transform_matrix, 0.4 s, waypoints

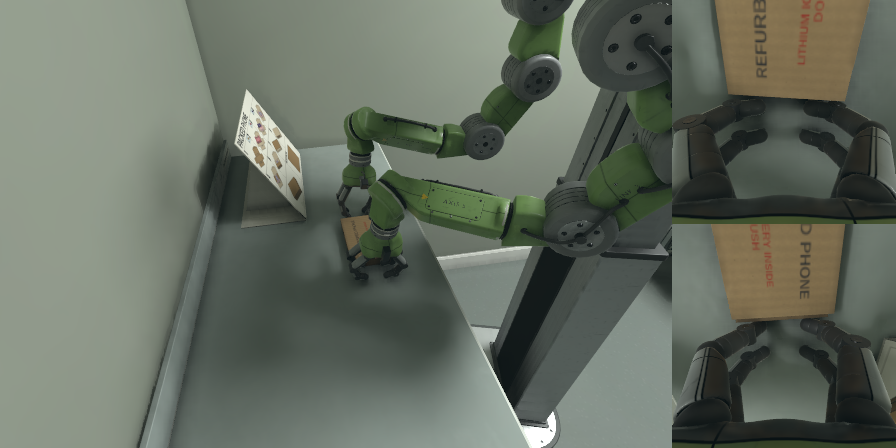R 448 -113 20, 6 16 -99, 95 28 10, 36, tips 18 -26 146, 18 26 146, -18 26 147, -18 -26 147. L 382 107 6, 14 -10 -99, -95 -31 -10, 36, tips 18 26 130, 18 -26 131, -18 -26 130, -18 26 131. Base. Camera 346 710 643, 15 -76 -63, -99 -15 -5
right matrix: -0.292 0.955 0.057 0.448 0.947 0.280 0.160 -0.113 0.136 0.100 -0.986 0.020; gripper: 0.036; thumb: 0.018 -0.026 0.146; index: 0.018 0.026 0.146; middle: -0.018 0.026 0.147; ring: -0.018 -0.026 0.147
left matrix: 0.295 -0.946 0.137 0.382 -0.945 -0.310 -0.100 0.107 0.137 -0.099 -0.986 0.006; gripper: 0.036; thumb: 0.018 0.026 0.130; index: 0.018 -0.026 0.131; middle: -0.018 -0.026 0.130; ring: -0.018 0.026 0.131
base: 0.000 0.000 0.000

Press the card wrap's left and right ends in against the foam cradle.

right matrix: -0.292 0.955 0.059 0.447 0.946 0.279 0.163 -0.107 0.139 0.103 -0.985 0.020
left matrix: 0.295 -0.946 0.135 0.385 -0.945 -0.310 -0.101 0.102 0.137 -0.098 -0.986 0.006; index: 0.018 -0.025 0.131; ring: -0.018 0.025 0.131
